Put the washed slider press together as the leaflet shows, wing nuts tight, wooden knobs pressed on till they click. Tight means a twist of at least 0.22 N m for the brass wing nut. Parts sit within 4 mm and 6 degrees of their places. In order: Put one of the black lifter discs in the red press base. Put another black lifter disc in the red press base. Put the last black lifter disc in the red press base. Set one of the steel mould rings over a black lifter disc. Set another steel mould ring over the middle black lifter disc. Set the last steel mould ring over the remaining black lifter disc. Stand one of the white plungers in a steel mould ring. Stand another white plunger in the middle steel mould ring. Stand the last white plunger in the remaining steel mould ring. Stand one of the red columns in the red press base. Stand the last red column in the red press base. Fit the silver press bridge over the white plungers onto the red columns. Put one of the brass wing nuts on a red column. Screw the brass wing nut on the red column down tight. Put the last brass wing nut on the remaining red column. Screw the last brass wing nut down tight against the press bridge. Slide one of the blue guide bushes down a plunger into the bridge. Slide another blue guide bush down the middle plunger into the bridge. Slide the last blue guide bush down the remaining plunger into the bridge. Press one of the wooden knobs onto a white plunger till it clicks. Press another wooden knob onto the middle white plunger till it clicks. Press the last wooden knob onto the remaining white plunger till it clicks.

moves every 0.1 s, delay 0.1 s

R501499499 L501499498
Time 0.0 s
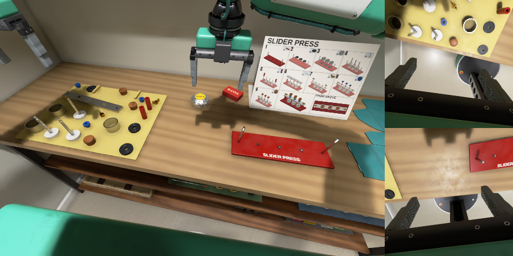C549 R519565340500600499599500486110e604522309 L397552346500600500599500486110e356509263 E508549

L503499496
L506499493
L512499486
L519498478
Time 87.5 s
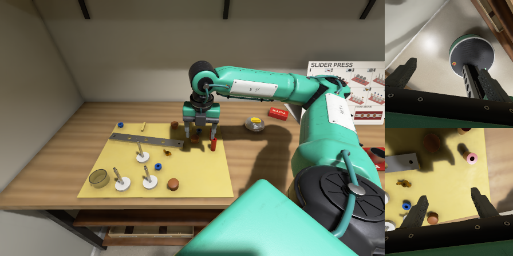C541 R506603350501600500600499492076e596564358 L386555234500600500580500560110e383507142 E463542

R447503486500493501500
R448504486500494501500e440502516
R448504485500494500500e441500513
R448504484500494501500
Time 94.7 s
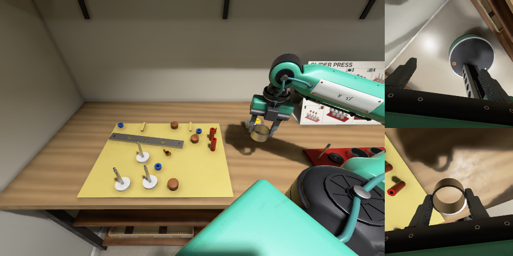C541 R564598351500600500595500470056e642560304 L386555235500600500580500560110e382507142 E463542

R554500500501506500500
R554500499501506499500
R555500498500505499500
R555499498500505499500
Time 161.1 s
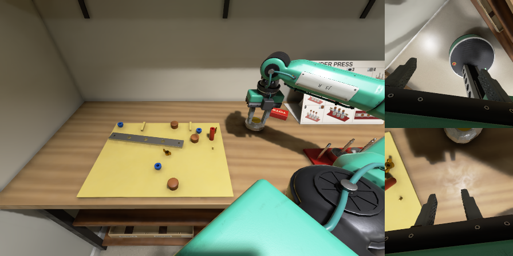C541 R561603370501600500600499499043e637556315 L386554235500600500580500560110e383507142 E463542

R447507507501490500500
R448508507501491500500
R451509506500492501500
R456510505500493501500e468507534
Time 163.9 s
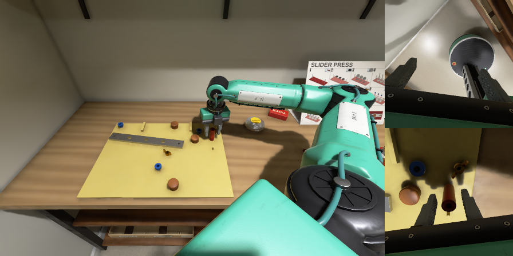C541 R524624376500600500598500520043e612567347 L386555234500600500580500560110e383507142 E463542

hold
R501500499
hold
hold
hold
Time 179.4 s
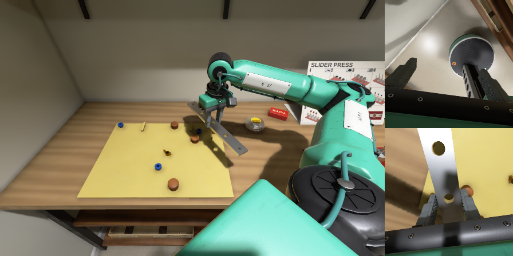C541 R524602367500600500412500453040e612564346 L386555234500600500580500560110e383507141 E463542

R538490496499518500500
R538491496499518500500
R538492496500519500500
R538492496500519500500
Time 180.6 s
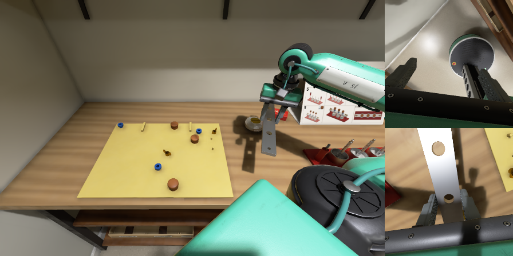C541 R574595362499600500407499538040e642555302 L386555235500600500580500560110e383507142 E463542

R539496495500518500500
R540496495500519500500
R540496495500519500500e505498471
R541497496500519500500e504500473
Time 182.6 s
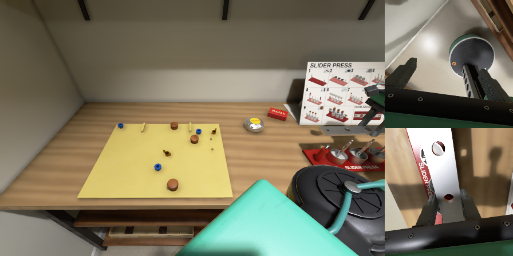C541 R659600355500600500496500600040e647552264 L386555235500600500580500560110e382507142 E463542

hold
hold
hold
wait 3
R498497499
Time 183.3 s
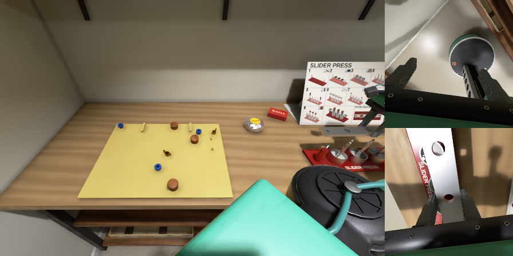C541 R659601354500600500496500600040e647552263 L386555235500600500580500560110e382507142 E463542

hold
hold
hold
R502498493e500505495
R504499488501501500500e499504488
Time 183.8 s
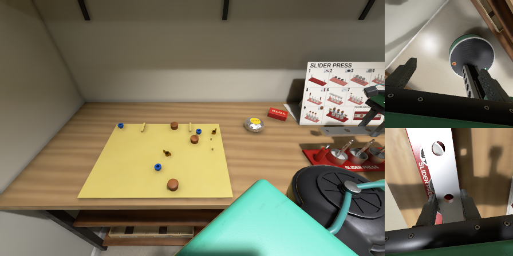C541 R659601354500600500496501600040e647551263 L386555235500600500580500560110e382507142 E463542

R506500483e499503486
R507500482e498500484
R505503488e499501491
R501506495
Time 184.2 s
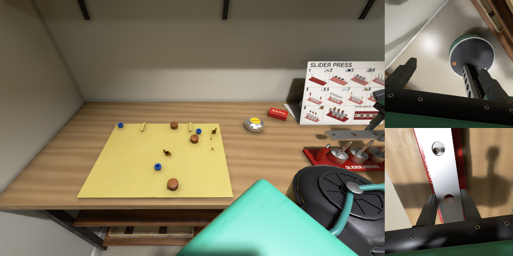C541 R662601348500600501497499600040e646552258 L386555235500600500580500560110e382507142 E463542

R500508499
R500508499
R499505499
R499504499
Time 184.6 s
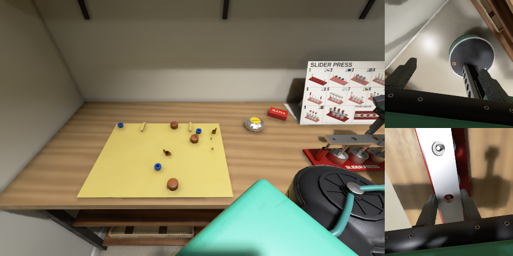C541 R662605347500600500497500600040e646553256 L386555235500600500580500560110e382507142 E463542

hold
R500499499
hold
hold
hold
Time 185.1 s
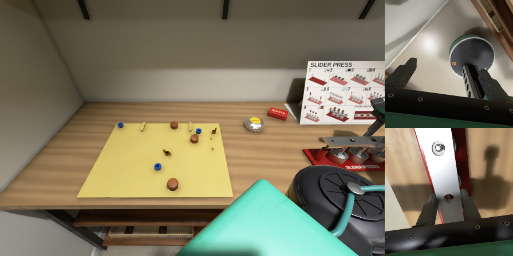C541 R662606347500600500497500600040e646554256 L386555235500600500580500560110e382507142 E463542

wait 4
R499499500
R499501501
R499502500
R499502499
R499503499
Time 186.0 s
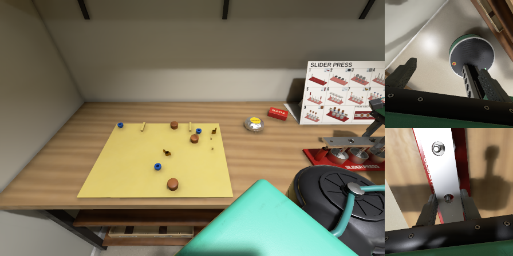C541 R662608348500600500497500600040e647554257 L386555235500600500580500560110e382507142 E463542

R499503499
R499502499
R500501499500499500500
hold
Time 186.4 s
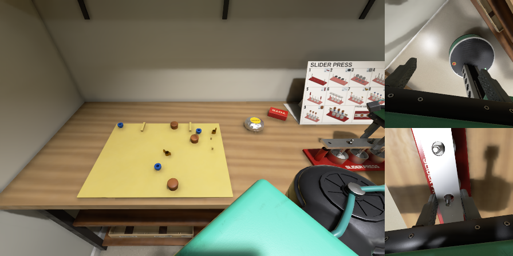C541 R662610348500600500497500600040e647555257 L386555235500600500580500560110e382507142 E463542

hold
R499498499
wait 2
R500501499
R499504499
R499507499e500505500
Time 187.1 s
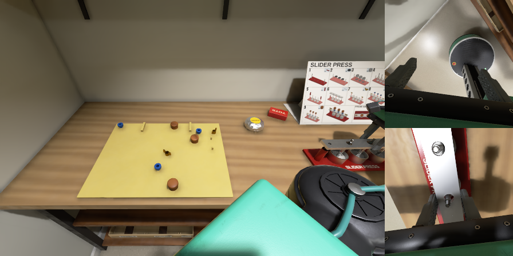C541 R662611348500600500496500600040e647555257 L386555235500600500580500560110e382507142 E463542

R499507499e500505500
R500507499e501506502
R500508499e501504502
Re500502500
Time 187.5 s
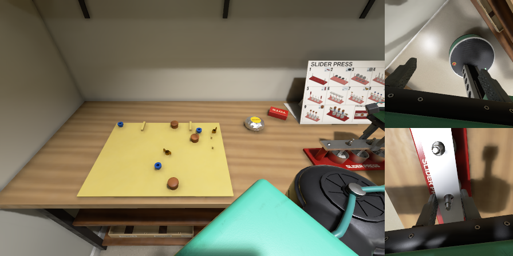C541 R662612348500600501496499600040e647557257 L386555235500600500580500560110e383507143 E463542

R500509499499500500510
R500509499499500501509
hold
hold
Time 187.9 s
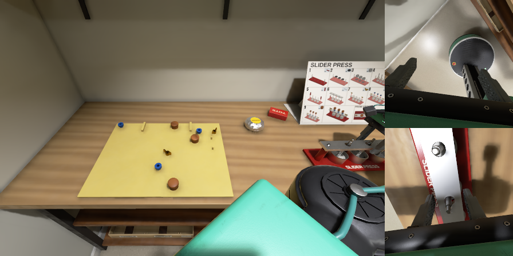C541 R662614348500600500496500600049e647557257 L386555235500600500580500560110e383507142 E463542

R499497499
R498492499
R497485500
R489474502
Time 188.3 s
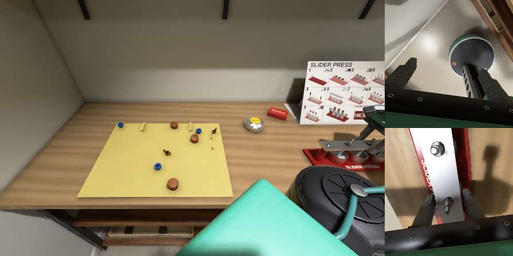C541 R662613348499600500496500600049e647557257 L386555235500600500580500560110e382507142 E463542

R479466505500499500497
R467468508500497500500e500490507
R456475511500496500494e501496513
R450486514500496500500
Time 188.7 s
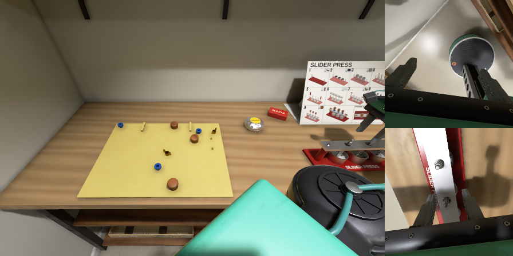C541 R653601350500600500494500600046e647552259 L386555235500600500580500560110e382507142 E463542

R448496515500495500500
R447502515500494501500e501500523
R447505514500493501500e501504526
R447506514500493501500e500502529
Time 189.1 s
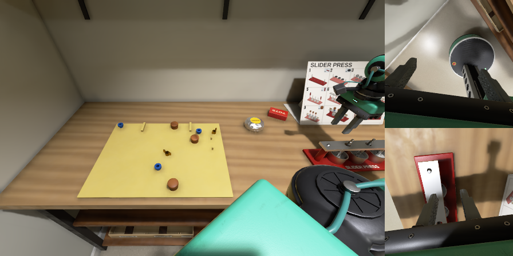C541 R631598357500600500487500599040e647551267 L386555235500600500580500560110e383507142 E463542

R447506514500493501497e499502532
R447506514500493500497e498503535
R447506514500493500500e496504539
R448507514500492501500e494503540
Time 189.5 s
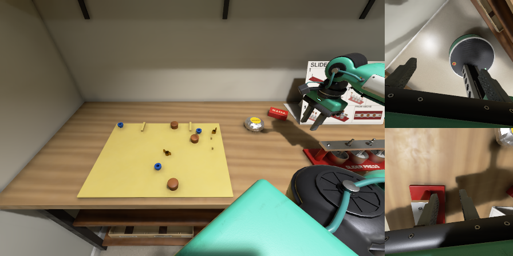C541 R608601364500600500476500597037e647552281 L386555235500600500580500560110e383507142 E463542

R448506514500492501500e492505542
R447506513500492501500e488506546
R447506514501493500500e487507545
R448507514501493500500
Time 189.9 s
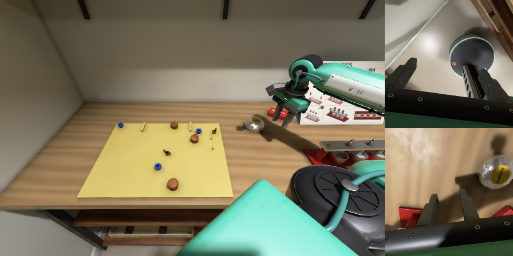C541 R584604370500600499465501594037e643554300 L386555235500600500580500560110e383507142 E463542

R448508513500493501500
R448510513500493501500
R449511513500494500500
R449511513500494500500
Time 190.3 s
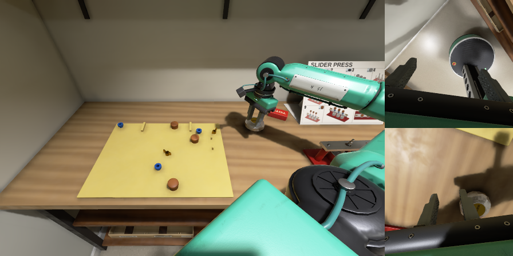C541 R561608377500600500455500589037e634557320 L386555235500600500580500560110e383507142 E463542

R449512513501494501500
R452513512501495501500
R457514511501497500500
R467514508500498500500
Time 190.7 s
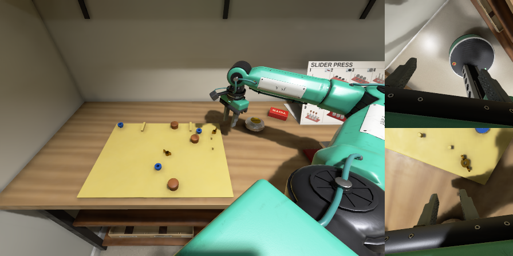C541 R540614383500600500447500585037e621563339 L386555234500600500580500560110e383507142 E463542

R477514505
R488510503501499501500
R495505501
R498501500
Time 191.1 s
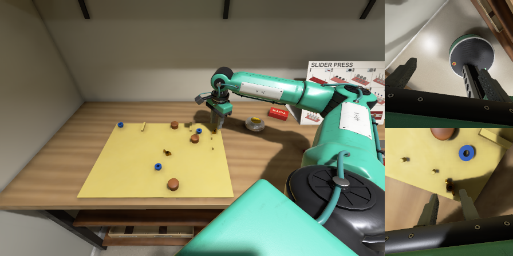C541 R529621386500600500446500584037e612567346 L386555234500600500580500560110e383507141 E463542

R499500499500500500500
hold
hold
hold
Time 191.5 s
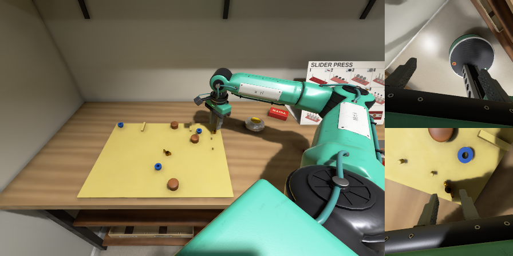C541 R528621386500600500445500584037e612567347 L386555234500600500580500560110e383507141 E463542

hold
R501499499
R502499499
hold
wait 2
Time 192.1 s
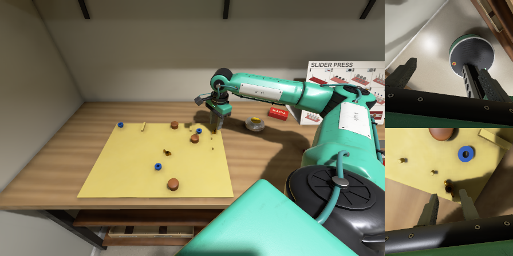C541 R528621386500600500445500584037e612567347 L386555234500600500580500560110e383507141 E463542

R500506500
R500513500
R500519499e499501501
R500522499e499501501
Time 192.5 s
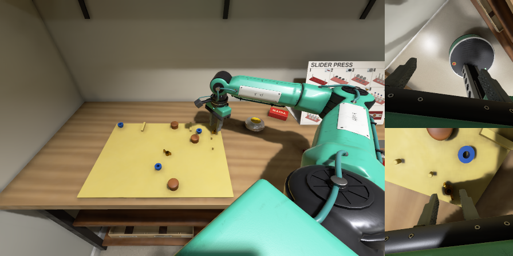C541 R528625386500600500445500584037e612567347 L386555234500600500580500560110e383507141 E463542

R500516500e499502501
R501509499
hold
R500500499
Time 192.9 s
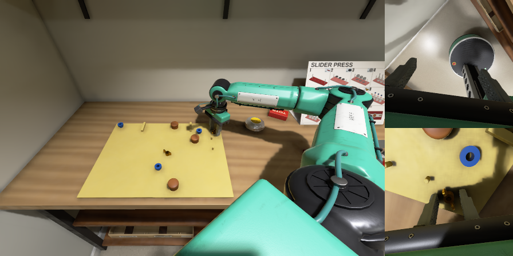C541 R528632386500600500445500584037e611568347 L386555234500600500580500560110e383507141 E463542

R500499499500499500471
hold
hold
hold
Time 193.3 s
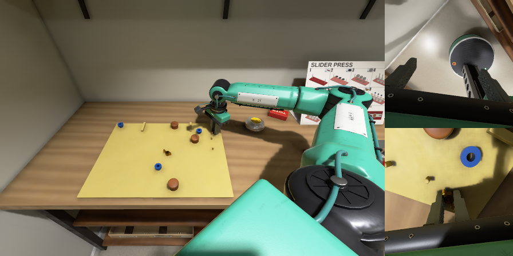C541 R528632386500600500445500583016e611568347 L386555234500600500580500560110e383507141 E463542

hold
R500499499
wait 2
R501493499
R503485498
R510474497
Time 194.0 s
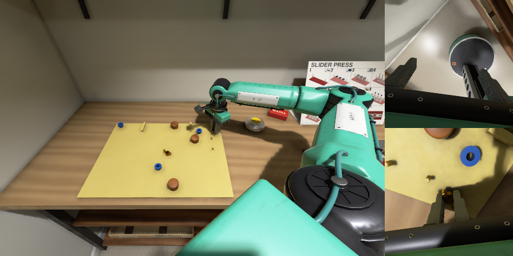C541 R529630386500600500445500583016e612568347 L386555234500600500580500560110e383507141 E463542

R519466495500501500500
R530464493
R539467491500501500500
R546475489500502500500
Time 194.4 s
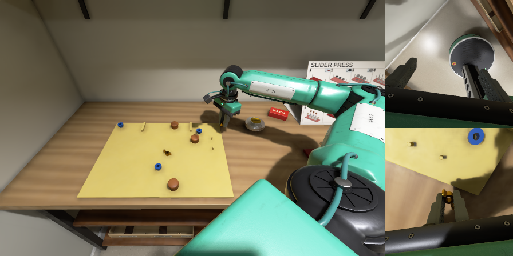C541 R539616384500600500445500584016e618564341 L386555234500600500580500560110e383507141 E463542

R550484488500502499500
R552489488500502499500
R552491488499502500500
R552491488500503500500e524493458
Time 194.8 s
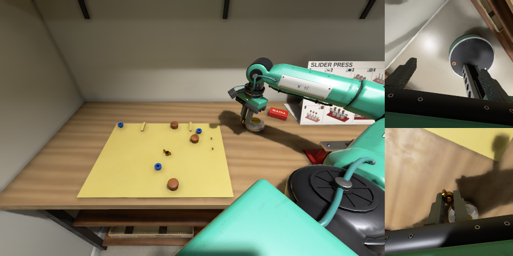C541 R560610379500600500448500585016e632558325 L386555234500600500580500560110e383507142 E463542

R552491488500503500500
R552491488500503499500
R552492488500503499500
R552491488500503500500
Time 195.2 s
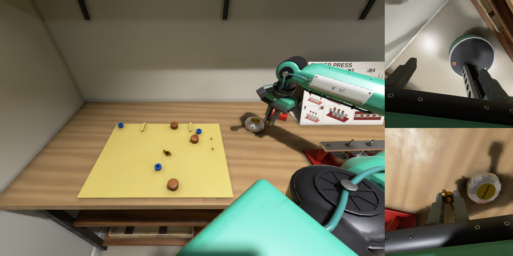C541 R583607374500600500452500588016e641555306 L386555235500600500580500560110e382507142 E463542

R552491487500503500500
R552491487500503499500e508496463
R552491488500503499500e506498466
R552492488500503499500e504499470
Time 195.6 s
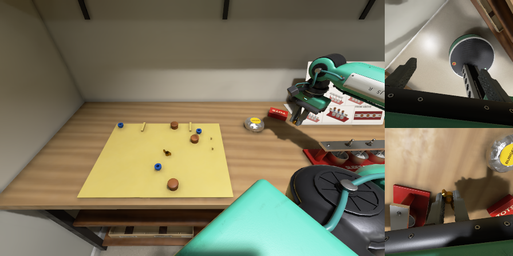C541 R606603369500600500456500590016e646552288 L386555235500600500580500560110e382507142 E463542

R552492488500503500500e503499472
R552493488500503500500e502499474
R552494487500503499500e501498477
R552495487500503499500e500497480
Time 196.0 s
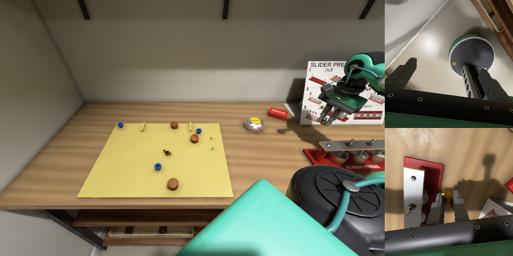C541 R629600364499600500460500592016e647551276 L386555235500600500580500560110e382507142 E463542

R552496488500503499500e500498483
R552496488500503499500e500500487
R552496487e500500490
R552497487500502500500e500500494
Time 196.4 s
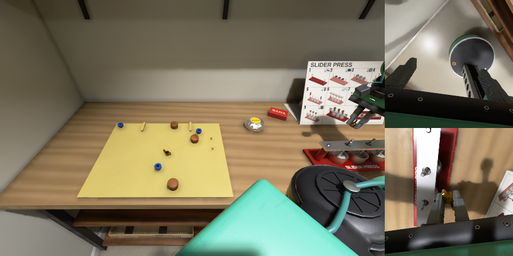C541 R652598359500600500464500593016e647551268 L386555235500600500580500560110e382507142 E463542

R552497488500503500500e500500497
R552498488500503499500e500498501
R551499488e500500503
R547501489500502499500
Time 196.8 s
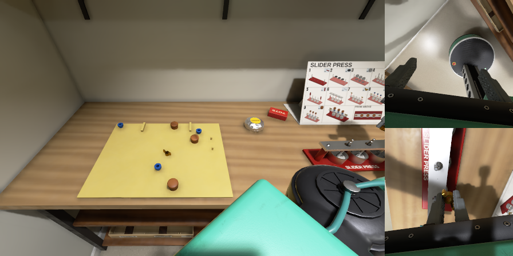C541 R675598354499600500467500595016e647551267 L386555235500600500580500560110e382507142 E463542

R542505490
R535509492500501499500
R527511494
R518511496
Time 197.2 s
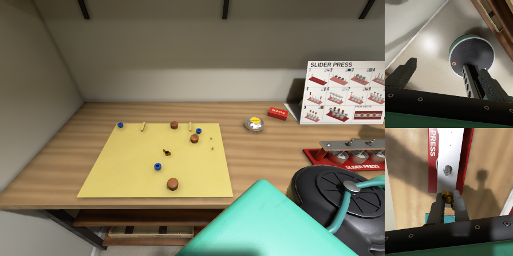C541 R692601350499600500469500595016e647552270 L386555235500600500580500560110e382507142 E463542

R511510497
R506507498
R503503499
hold
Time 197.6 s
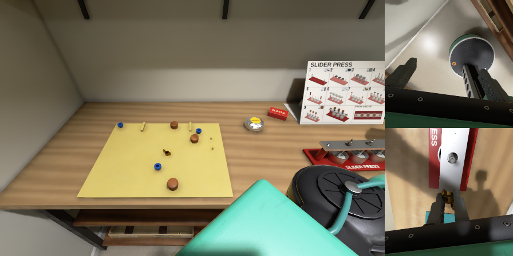C541 R697605349500600500469500595016e647553271 L386555235500600500580500560110e382507142 E463542

hold
hold
R499499499500501500500
hold
hold
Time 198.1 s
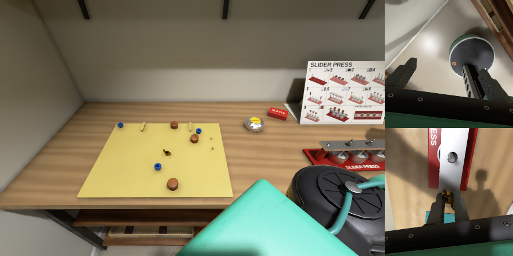C541 R697605349500600500470500595016e647553272 L386555235500600500580500560110e382507142 E463542

hold
hold
R499498499
R498498499
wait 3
R495494500
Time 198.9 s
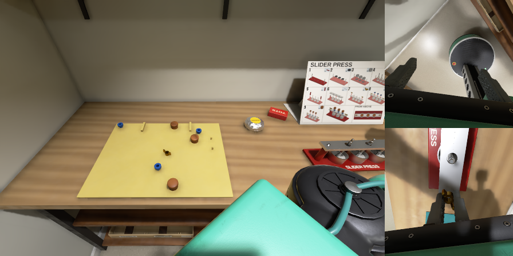C541 R697605349500600500470500595016e647553271 L386555235500600500580500560110e382507142 E463542

R489488502e499499495
R478481504
R466478506
R455484508
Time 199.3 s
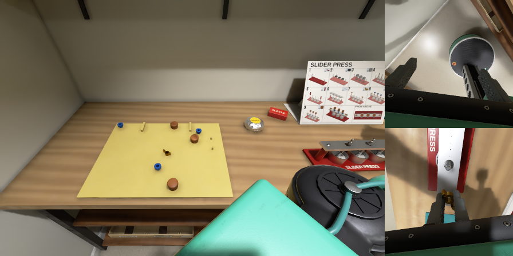C541 R692601350500600500470500595016e647552270 L386555235500600500580500560110e382507142 E463542

R448493510e499499490
R445499511e500502495
R445502512e500502498
R445503512e500501501
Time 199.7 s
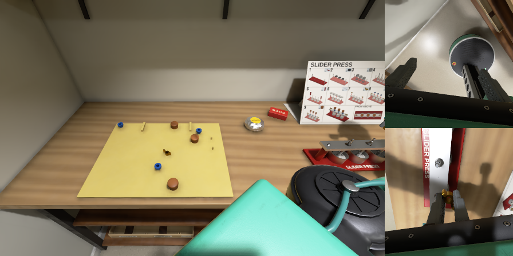C541 R671597355501600500470501595016e647550266 L386555235500600500580500560110e383507142 E463542

R445504512e500501504
R445505512e501503509
R445505511e501504511
R445506511
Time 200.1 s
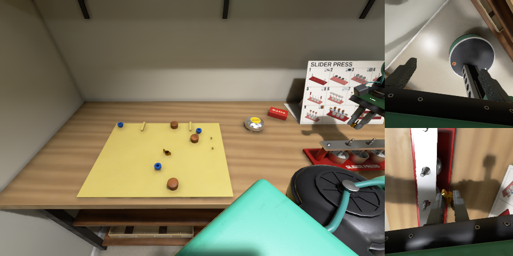C541 R647599360501600500470501595016e647551269 L386555235500600500580500560110e383507142 E463542

R445506511
R446505512501500501500
R446505511e499505524
R446505510
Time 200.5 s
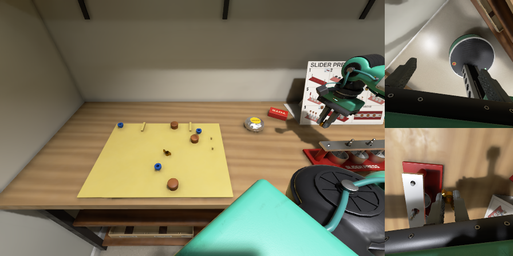C541 R623602366500600500470500595016e647551277 L386555235500600500580500560110e383507142 E463542

R446506511
R446506511
R446506511e491506540
R446505511e489509542
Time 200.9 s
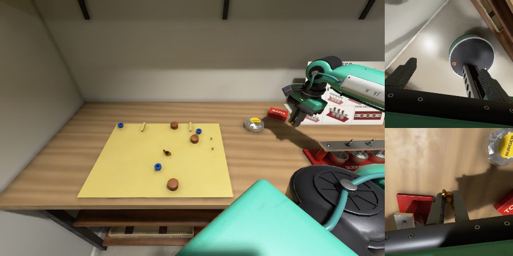C541 R599605371500600500470500595016e645552291 L386555235500600500580500560110e382507142 E463542

R446505510
R446506510
R446506510
R446505510
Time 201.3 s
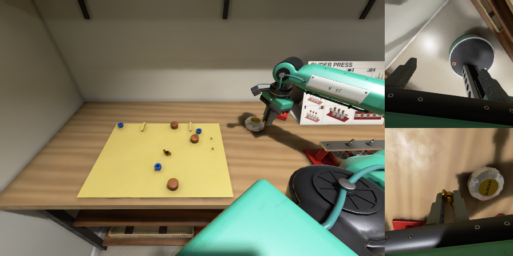C541 R575608376501600500470500595016e639555310 L386555235500600500580500560110e383507142 E463542

R446506510
R447507511
R448509511500500501500
R451517509
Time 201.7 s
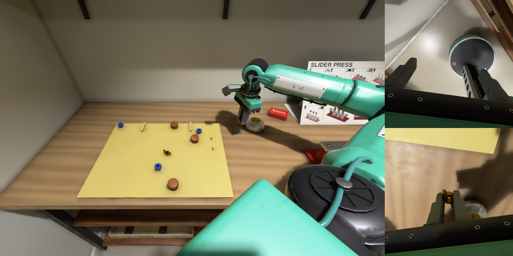C541 R552611381501600500470500595016e628560330 L386555235500600500580500560110e383507142 E463542

R456526508
R464531506
R473532505
R485526502e487506511
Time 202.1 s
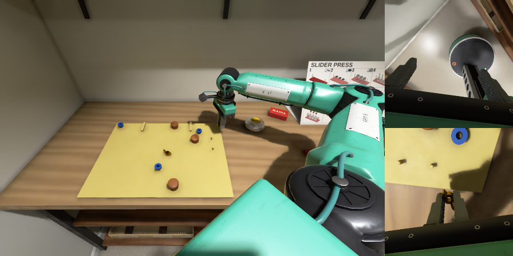C541 R532622385500600500470500595016e615566344 L386555234500600500580500560110e383507141 E463542

R494518500
R498510500
R500506499
hold
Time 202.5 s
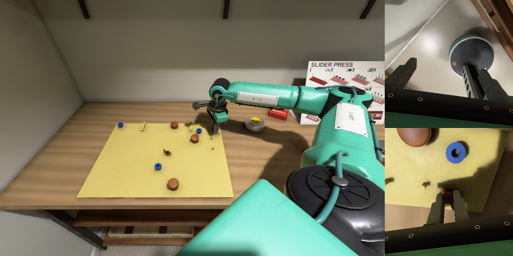C541 R528631386500600500470500595016e611568347 L387555234500600500580500560110e383507141 E463542

hold
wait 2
R501500499500500500514
hold
hold
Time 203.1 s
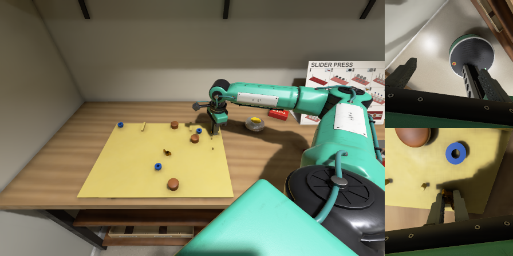C541 R528632386500600500470500595023e611568347 L386555234500600500580500560110e383507142 E463542

hold
R500495499
R501490499
R506480498
